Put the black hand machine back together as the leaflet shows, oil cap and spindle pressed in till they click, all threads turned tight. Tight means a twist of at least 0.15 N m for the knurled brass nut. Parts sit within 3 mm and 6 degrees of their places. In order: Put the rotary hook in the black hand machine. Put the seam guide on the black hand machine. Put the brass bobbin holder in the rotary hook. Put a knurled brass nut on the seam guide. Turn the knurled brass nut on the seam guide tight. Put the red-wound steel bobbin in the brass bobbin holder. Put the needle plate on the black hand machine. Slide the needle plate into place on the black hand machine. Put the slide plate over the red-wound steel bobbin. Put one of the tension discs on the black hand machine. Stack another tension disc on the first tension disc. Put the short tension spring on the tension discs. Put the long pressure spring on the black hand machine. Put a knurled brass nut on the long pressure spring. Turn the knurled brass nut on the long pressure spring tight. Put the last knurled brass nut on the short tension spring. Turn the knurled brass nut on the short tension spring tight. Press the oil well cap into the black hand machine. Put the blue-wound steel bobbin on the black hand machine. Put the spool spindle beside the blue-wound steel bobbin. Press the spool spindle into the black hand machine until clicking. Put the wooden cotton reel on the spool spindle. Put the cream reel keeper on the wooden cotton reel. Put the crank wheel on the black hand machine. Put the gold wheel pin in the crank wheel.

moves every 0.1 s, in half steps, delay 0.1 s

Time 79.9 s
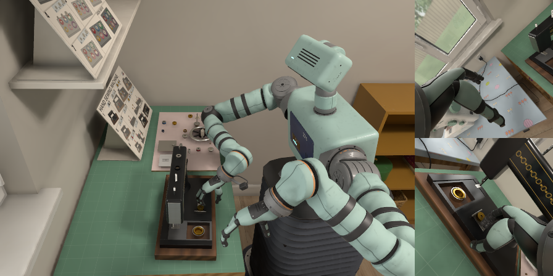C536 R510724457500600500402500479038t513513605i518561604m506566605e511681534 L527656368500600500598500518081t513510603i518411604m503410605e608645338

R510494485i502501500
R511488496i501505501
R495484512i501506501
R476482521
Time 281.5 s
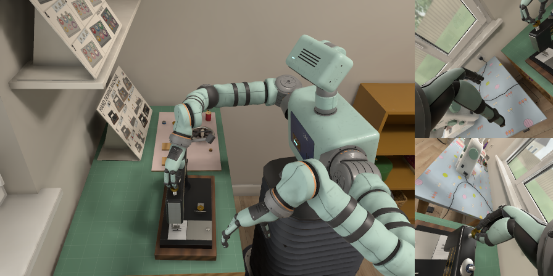C536 R482673429500600501463501407006t513530604i520549606m506549605e505651519 L527656368500600500598500518081t513510603i518411604m503410605e608644338

R500498503500390500500
R501498501500398500500
R501498501500410500500
R503500503499428501500
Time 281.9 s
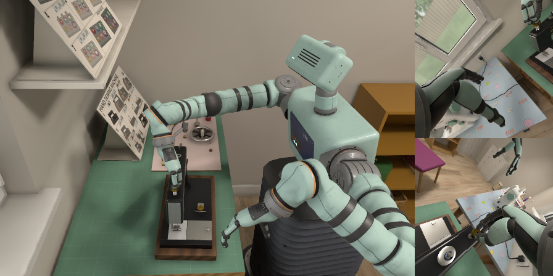C536 R481673429501600500542500409006t513530604i520549606m506549605e508651506 L527656368500600500598500518081t513510603i518411604m503410605e608644338

R504506504499462501500
R503508505501504501500
R502504507503548503500
R503504505501578501500
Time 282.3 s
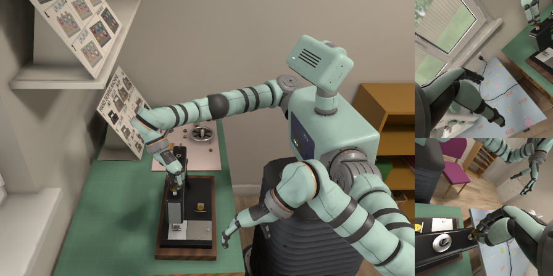C536 R481674428501600499567499425006t512530604i520549606m506549605e511647496 L527656368500600500598500518081t513510603i518411604m503410605e608644338

R503504505500596500500
R502504504500606500500
R502504504500610500500
R501504501500612500500e494482534
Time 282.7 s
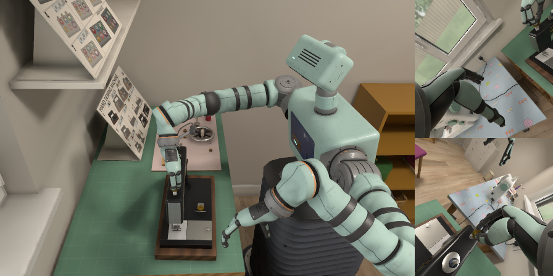C536 R482674429500600500505500400006t512530604i520549606m506549605e505654515 L527656368500600500598500518081t513510603i518411604m503410605e608644338

R501502501499612499500i500499499m500499501
R500502503499612499500
R502504504500612500500
R502504504499612501500
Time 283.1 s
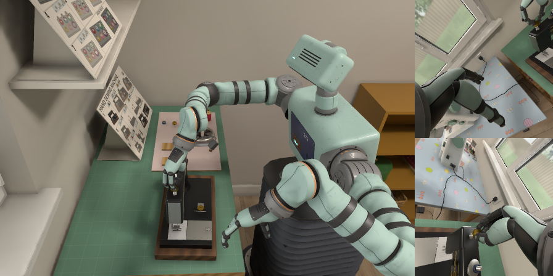C536 R482674428501600501430501429006t513530604i520550605m506548604e505646518 L527656368500600500598500518081t513510603i518411604m503410605e608644338

R500502503499612501500m499501502
R500502503501612501500i499497499
R502502504501612501500
R500502506500608503500m500503502
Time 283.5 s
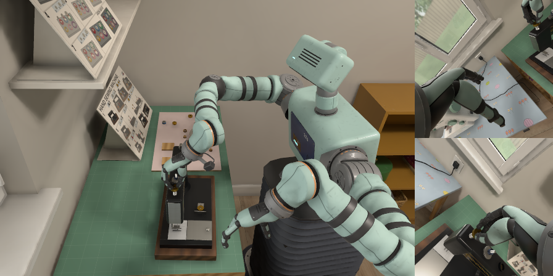C536 R481674428501600500400501505006t513530604i520550605m505547604e510632502 L527656368500600500598500518081t513510603i518411604m503410605e608644338

R502496507500574503500
R504490504500530503500i500497500m500504503
R503490505
R502492504i500500501m501500500
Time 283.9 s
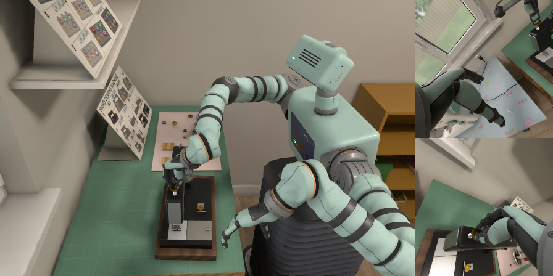C536 R481674428501600500417501555006t512530604i520548605m505549606e519627488 L527656368500600500598500518081t513510603i518411604m503410605e608643339

Rm501499498
Ri500502500
R503498503500498500500t500499500i500502500m500500499
R503498503500464500500t500493500i500507500m500506500
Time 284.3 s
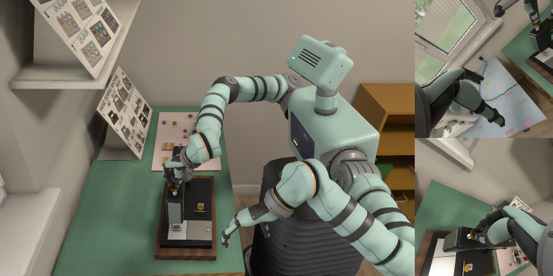C536 R481673428500600500417500556006t512530604i520548606m506549605e519626488 L527656368500600500598500518081t513510603i518411604m503410605e608644339

R501498501500420500500t500489500i500512500m500511500
R500498503497396500500i500510500
R502496504497390500500
R502496504499390499500
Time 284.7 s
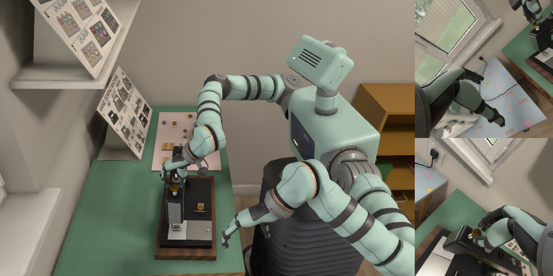C536 R481674428500600500400500509024t512522604i520558605m506558605e511631501 L527656368500600500598500518081t513510603i518411604m503410605e608644338

R501498501499390499500
R503498500497390500500
R503498500497392500500
R501498501499392499500
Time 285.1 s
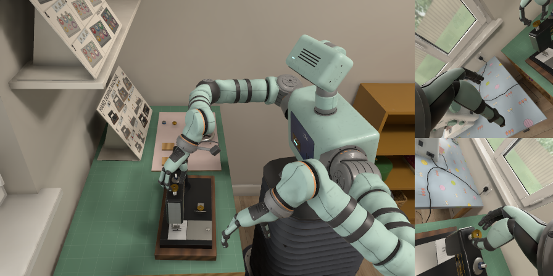C536 R482673428500600501427501432028t512519604i520560606m506560605e505644516 L527656368500600500598500518081t513510603i518411604m503410605e608644338

R503498503499390499500
R503498503499392499500e509532460
R503498503499392499500
R503498503500394500500
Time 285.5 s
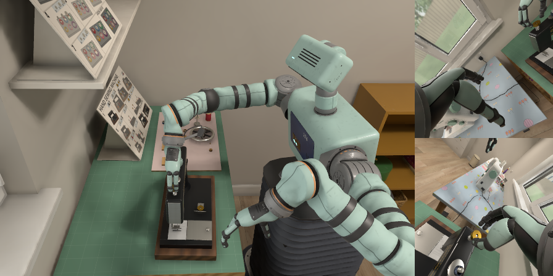C536 R482673428500600501499501400028t512519604i520560606m506560605e505653514 L527656368500600500598500518081t513510603i518411604m503410605e608644338

R503496503499402501500
R504502504499426501500
R503512505500464500500
R502514507
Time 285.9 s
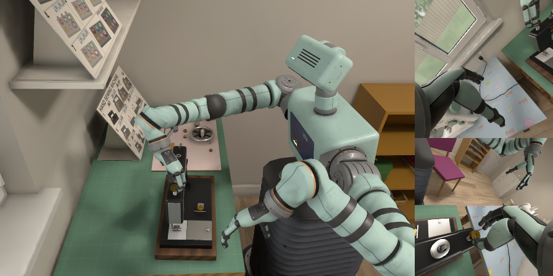C536 R482674428501600499564499423028t512519604i520560606m506560605e511647497 L527656368500600500598500518081t513510603i518411604m503410605e608644338

R501512508
R502506507
hold
hold
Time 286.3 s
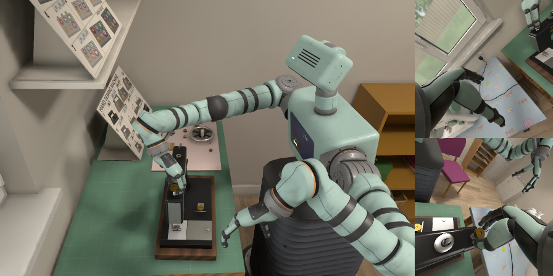C536 R481677428501600500567499426028t512519604i520560606m506560605e512648496 L527656368500600500598500518081t513510603i518411604m503410605e608644338

hold
hold
hold
hold
R503498505
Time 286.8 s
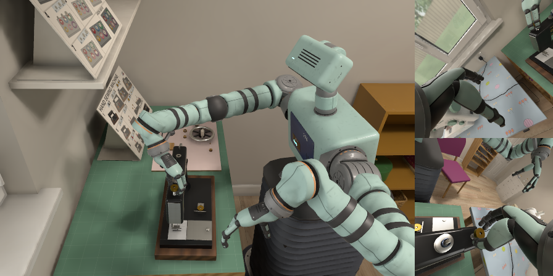C536 R482677428501600500567500426028t512519604i520560606m506560605e512648496 L527656368500600500598500518081t513510603i518411604m503410605e608644338

hold
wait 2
Rt500505500i500494500m500495500
hold
Rt500505500m500495500
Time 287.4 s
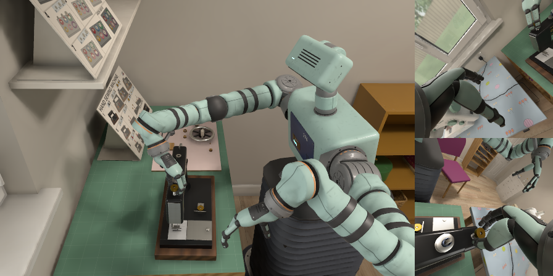C536 R481677428501600500567500426027t512520604i520559606m506559605e511648496 L527656368500600500598500518081t513510603i518411604m503410605e608644338

Rt501506499i500497499m499498499
Rt501513497i499495498m499496498
R504496504500508500500t501507498i500498499m500499499
R503496503500542500500m500499499
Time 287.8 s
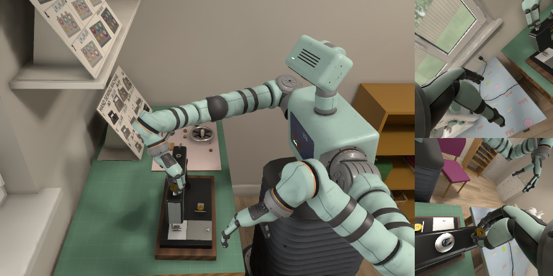C536 R481677428501600500567500426018t513524604i520553605m505555605e511648496 L527656368500600500598500518081t513510603i518411604m503410605e608644338

R503496503501578501500t501506498
R503496503499594501500t501508498m500497499
R503498503497596500500t502509498i499497499m500496499
R501496501499596499500t504510498i499495499
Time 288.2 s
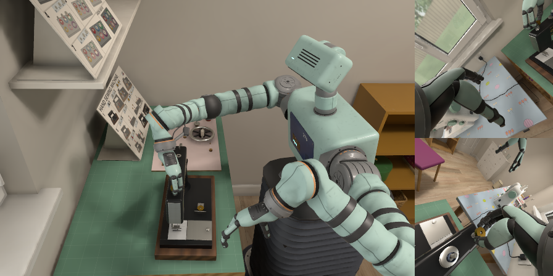C536 R481677428500600501524501403018t511524604i520554605m505555604e506655511 L527656368500600500598500518081t513510603i518411604m503410605e608644338

R501496501499596499500t506511497i499494498m500495498
R500498503499596501500m499494498
R500496503500596500500t505510498i499496499
R499496504499596499500t505509498
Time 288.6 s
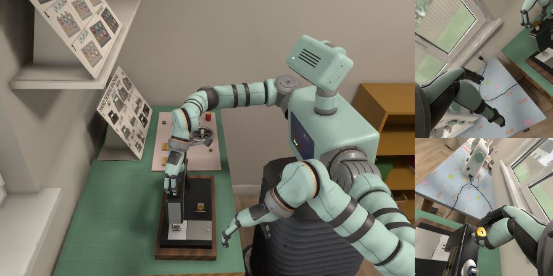C536 R481677428500600501453501412016t510525604i521552604m506556605e504651519 L527656368500600500598500518081t513510603i518411604m503410605e608644338

R496496504499598499500t506508498
R498496506500598500500t506507498i498496499m500495499
R502496504499592501500t507507499i498496499m500498500
R501496501500558503500t507506499i498496499m501501501e516478452
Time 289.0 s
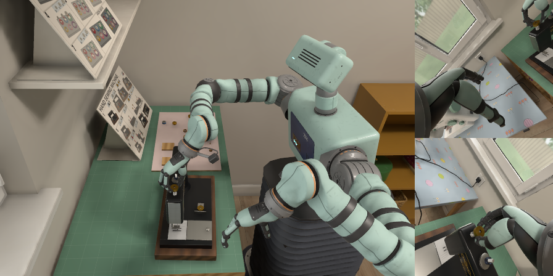C536 R481677429501600500406501465016t510525604i521554605m505552604e506640512 L527656368500600500598500518081t513510603i518411604m503410605e608644338

Rt507505499
R503498500501504499500t506504499i499497499
Rt503503499i500498499m500501500
Rm500501500
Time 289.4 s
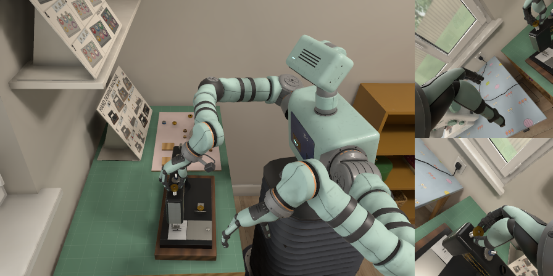C536 R481677429500600500400500490017t512523604i519554605m506553605e508637507 L527656368500600500598500518081t513510603i518411604m503410605e608644339

R503496500t502503500i500499500
Rt501501500
Rt500499500i499500500
Ri500501500m500501500
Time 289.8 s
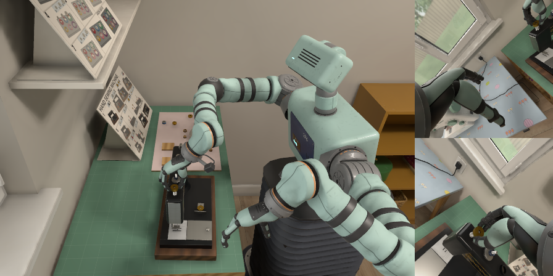C536 R481677429500600500400500490019t512522604i519554605m505554605e508637506 L527656368500600500598500518081t513510603i518411604m503410605e608644338

R503498503t500498500i500502500m500502500
Rt500498500i500503500m500503500
Rt500497500i500504500m500503500
Rm500504500
hold
Rt501499500
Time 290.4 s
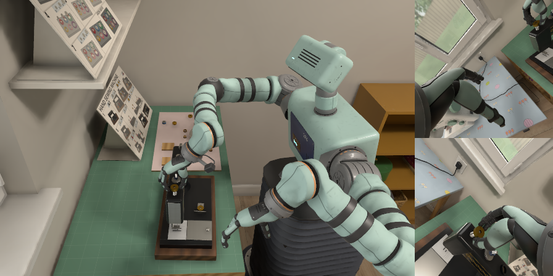C536 R481677429500600500400500490026t512519604i519559605m506558605e508637507 L527656368500600500598500518081t513510603i518411604m503410605e608644338

hold
hold
R501496501500492500500
R501496501500460500500
R503498503500426500500
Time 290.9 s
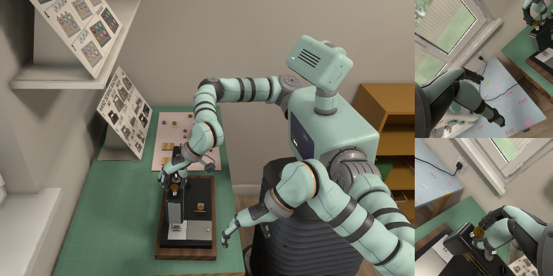C536 R481677429500600500401500488028t513519604i519559605m506560605e508637507 L527656368500600500598500518081t513510603i518411604m503410605e608644338

R502498504499410499500
R503496503497408500500
R504496501497408500500
R503498500500414500500
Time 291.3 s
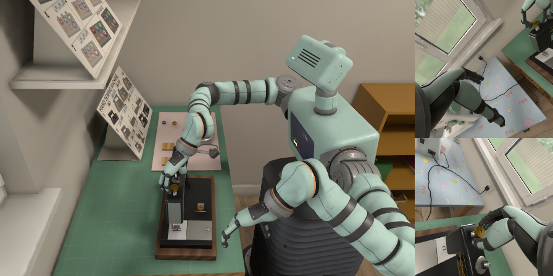C536 R481677429500600501426501433028t513519604i519559605m506560605e505647517 L527656368500600500598500518081t513510603i518411604m503410605e608644338

R501498501497446500500
R501496501497480500500
hold
hold
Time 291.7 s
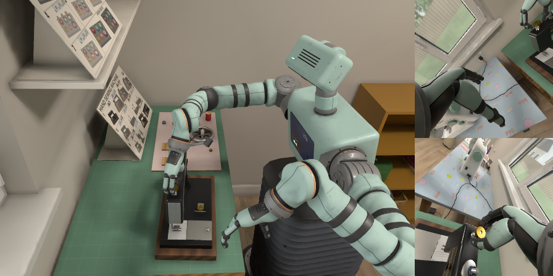C536 R481677428500600500460500408028t513519604i519559605m506560605e504653520 L527656368500600500598500518081t513510603i518411604m503410605e608644338

hold
hold
hold
R501498501
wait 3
Rt500505500i501495500m500496500
R502496504500502500500
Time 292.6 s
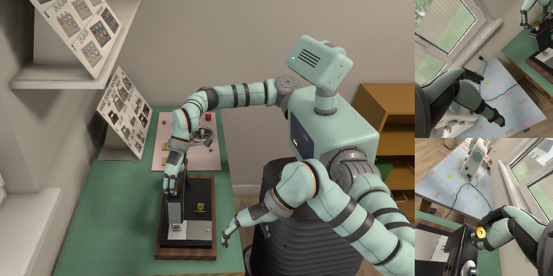C536 R481677428500600500460500408028t513519604i519559605m506560605e505653519 L527656368500600500598500518081t513510603i518411604m503410605e608644338

Rt500505500m500496500
R501496501500500500500i500499500m500499500
Rt501509498i499496499m500496499
R501498501500508500500t501516495i499493498m500494498
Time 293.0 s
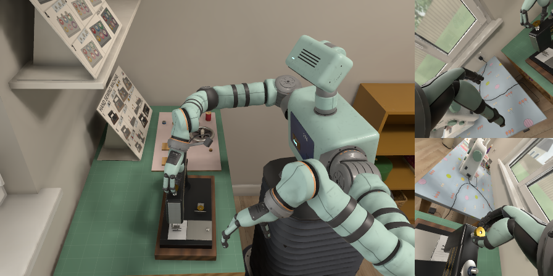C536 R481677428500600500459500409020t513523605i520555605m505556605e504652519 L527656368500600500598500518081t513510603i518411604m503410605e608644338

R502498504500546500500t501513496i499494498m500495498
R500498503500588500500t501514496i499494498m499495498
R500496503500606500500t502511497
R500496503500610500500
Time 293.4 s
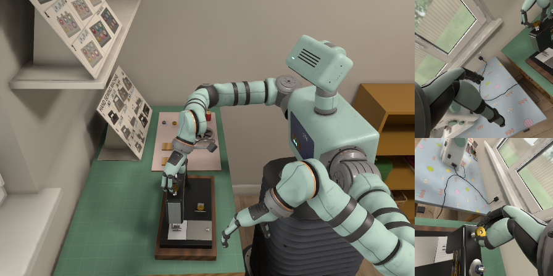C536 R481677428500600500431501428016t510525604i521553605m506554604e505648518 L527656368500600500598500518081t513510603i518411604m503410605e608644338

R500496503500612500500t506509498i499495499m500497499
R500496503501604501500t509508498i499496499
R501494501500564503500t511507499m500500501
R504494498500524503500t510505499i499497499
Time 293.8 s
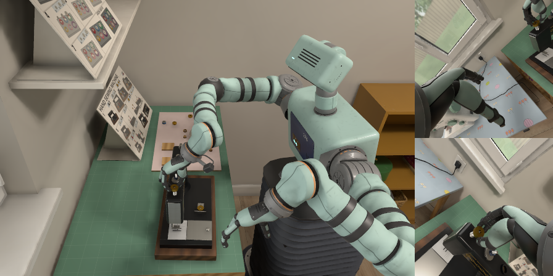C536 R480677429501600500400501500014t506526603i520553605m505551603e509635504 L527656368500600500598500518081t513510603i518411604m503410605e608644338

Rt509504500i499498500m500502501
Rt506503500i499498500
Rt504503500i500499500
R501498501t501502500
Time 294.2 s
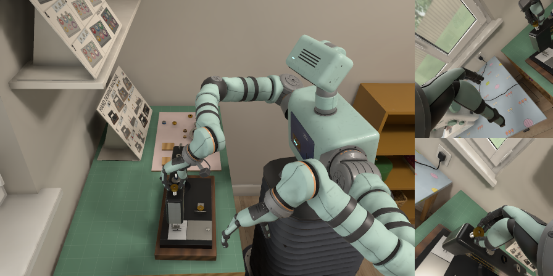C536 R481677429499600500401499511018t510523604i520553605m505553604e510633502 L527656368500600500598500518081t513510603i518411604m503410605e608644338

Rt499501500i500501500
Rt499500500m500501500
R501496501t500499499i500503499m500502500
R503482503t501498499m500503500
R503468508t502495499i500506500m500506500
R507464522500502500500t503489500i500511501m500512501
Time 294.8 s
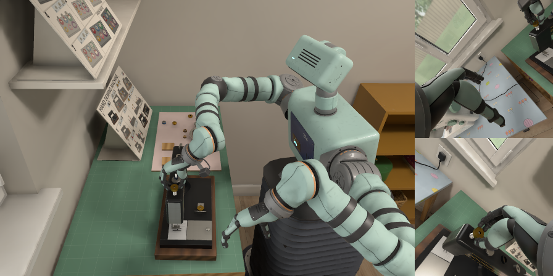C536 R481676429500600500401500511021t509521604i520555605m505555604e510633501 L527656368500600500598500518081t513510603i518411604m503410605e608644338

R513466543499506499500t502486501i500514501m500515501
R516474570500510500500i500511500
R515482591501512499500t501494500
R513492603501512499500t501498500e490478584
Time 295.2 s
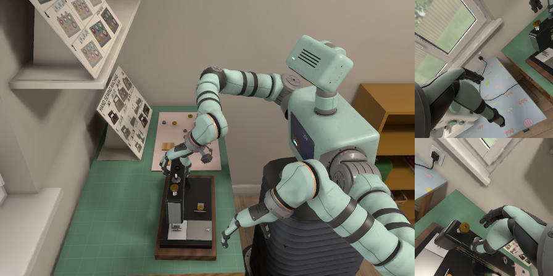C536 R483669437499600499401499515047t511509605i520569606m505569605e509626510 L527656368500600500598500518081t513510603i518411604m503410605e608644338

R511500608501514499500i500501500e491490588
R509506610501514499500
R506512607501514499500
R505516606503514497500
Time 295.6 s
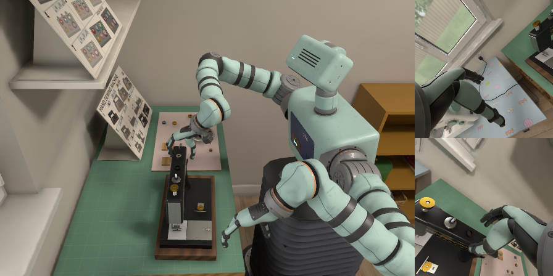C536 R485670460499600499403499524052t512507604i520571605m505571605e508622530 L527656368500600500598500518081t513510603i518411604m503410605e608644338

R502520606503514497500
R499522606501514499500e515514588
R498526608501514499500e519520587
R497528606501514499500e525526586
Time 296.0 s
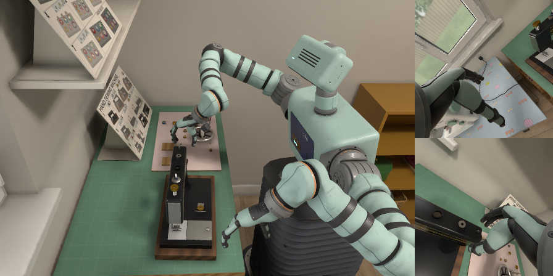C536 R485674482499600499406500534052t512507605i520571605m505571605e511623550 L527656368500600500598500518081t513510603i518411604m503410605e608644338

R496530604501514499500
R495532602501514499500
R495532602501514499500
R493534601503512500500
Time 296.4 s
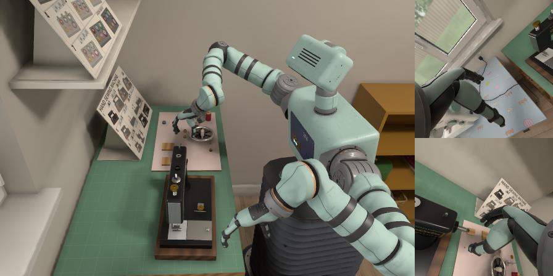C536 R484681505500600499410500544052t512507605i520571605m505571605e518628569 L527656368500600500598500518081t513510603i518411604m503410605e608644338

R492534600501512501500
R492536600500514500500
R493536598500514500500
R493538598500512500500
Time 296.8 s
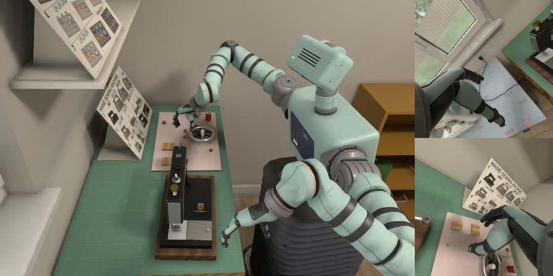C536 R482689527500600499415501552052t512507605i520571605m505571605e529632584 L527656368500600500598500518081t513510603i518411604m503410605e608644338

R493538598501512501500
R492538597501512501500
R492538597500512500500
R495540597500512500500
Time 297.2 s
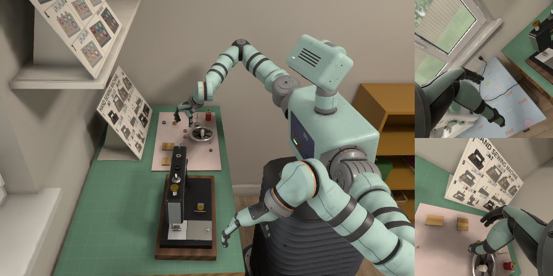C536 R481698548500600500420500560052t512507605i520571605m505571605e542633593 L527656368500600500598500518081t513510603i518411604m503410605e608644338

R495540597501512501500
R495540597501512501500
R495538597500512500500
R497538597500512500500
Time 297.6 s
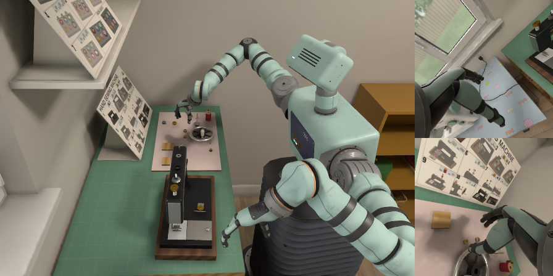C536 R479708570500600500426500567052t512507605i520571605m505571605e550633598 L527656368500600500598500518081t513510603i518411604m503410605e608644338

R500538596501512501500
R503538596501512501500
R506538596499512501500
R509536596499512501500
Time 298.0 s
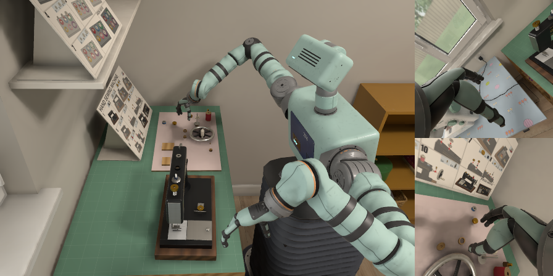C536 R479717591501600500432501573052t512507605i520571605m505571605e553634599 L527656368500600500598500518081t513510603i518411604m503410605e608644338

R513532591501512501500
R515526580501510501500
R517522568501508501500
R519516554501508501500
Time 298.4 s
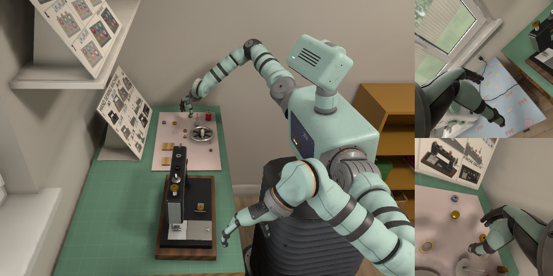C536 R481725611500600499438501579052t512507605i520571605m505571605e555635600 L527656368500600500598500518081t513510603i518411604m503410605e608644338

R518512540500506500500
R514510526500504500500
R508508515
R505504507
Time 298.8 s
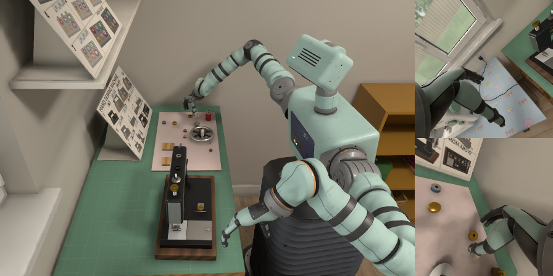C536 R484729620500600499442501581052t512507605i520571605m505571605e555636600 L527656368500600500598500518081t513510603i518411604m503410605e608644338

hold
hold
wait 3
R501496496
hold
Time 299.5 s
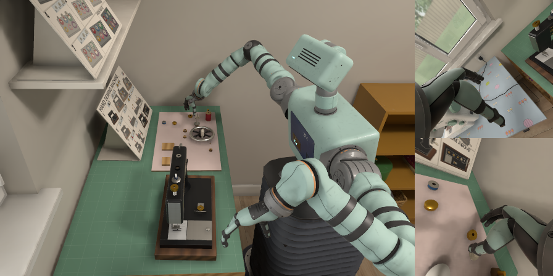C536 R485730621500600500442500581052t512507605i520571605m505571605e555637600 L527656368500600500598500518081t513510603i518411604m503410605e608644338

hold
hold
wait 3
R500510500t500506500i500494500m500494500
R500522500t500511500i500489500m500489500
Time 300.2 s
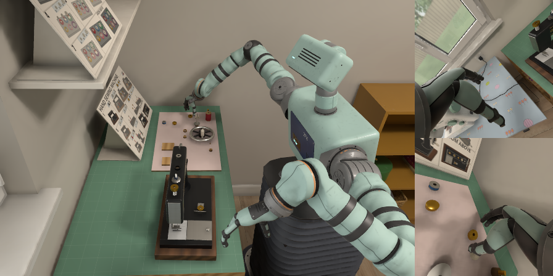C536 R484730621500600500442500582052t512507605i520571605m505571605e555637600 L527656368500600500598500518081t513510603i518411604m503410605e608644338

R500522500t500512500i500488500m500488500
R501518499t500511500i500488500m500488500
R503512500t500510500i500489500
R503508500t500509500i500495500m500494500e490506496
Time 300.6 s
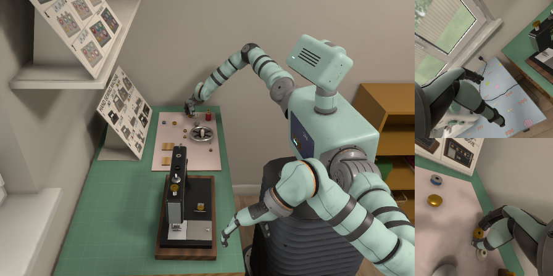C536 R484735621500600499442501582025t512520605i520557605m505557606e553640600 L527656368500600500598500518081t513510603i518411604m503410605e608644338

Rt500504500i500496500m500496500e490502496
Rt500501499m500498499
Rt501506498i499495499m500496498
Rt501509497i499495498
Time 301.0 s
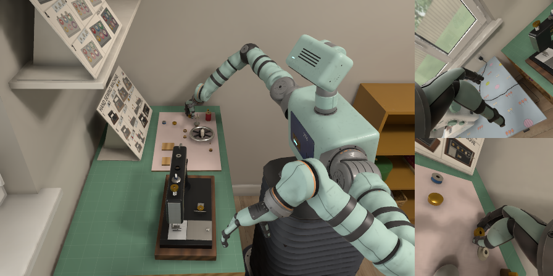C536 R484736621500600500442500581018t512523605i520553606m505554606e552640600 L527656368500600500598500518081t513510603i518411604m503410605e608644338

Rm500496498
Rt501510497i499495498m500495498
R501494499i499494499
R501482496500496500500
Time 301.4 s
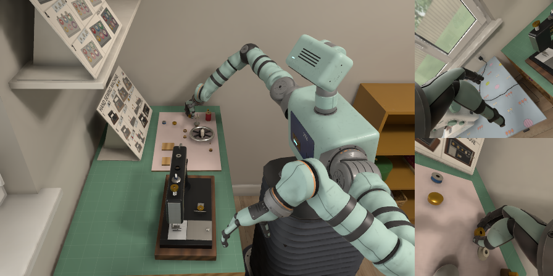C536 R484736621500600500442500582016t513524604i520552605m505554605e552640600 L527656368500600500598500518081t513510603i518411604m503410605e608644338

R498470490500492500500t501510498
R494458473500482500500i499494498m500494498
R492450455500474500500t501511497
R489450437500468500500t501512497i499494498
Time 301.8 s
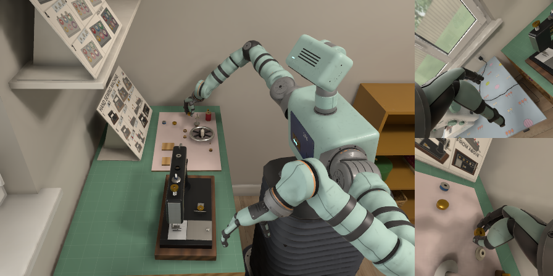C536 R483729617500600500434500575016t513524604i520552606m505553605e554637600 L527656368500600500598500518081t513510603i518411604m503410605e608644338

R488452426500464500500t501514496i499494498m500494498
R490454421500464500500m500493498
R492458421500464500500
R494460417497462500500
